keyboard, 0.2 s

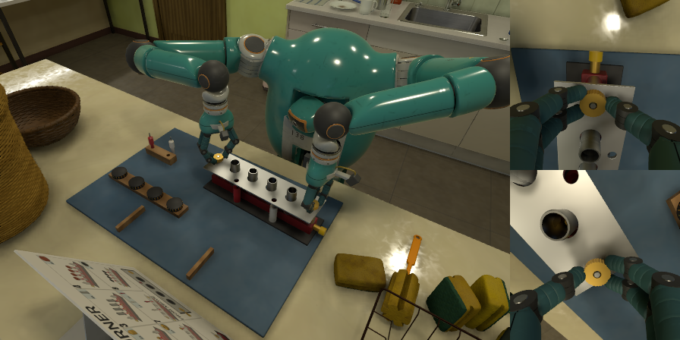R -86 570 685, 0 100 0, -92 0 -39, 18, tips 0 -18 144, 12 18 146, -12 17 146. L 155 570 513, 0 100 1, -55 0 -83, 18, tips 0 18 145, 12 -17 146, -12 -18 146. Base. Camera 683, 2 67 74, 100 -2 0

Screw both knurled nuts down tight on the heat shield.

R> s1 e22 x15 L> a1 f1 w1 e22 x15
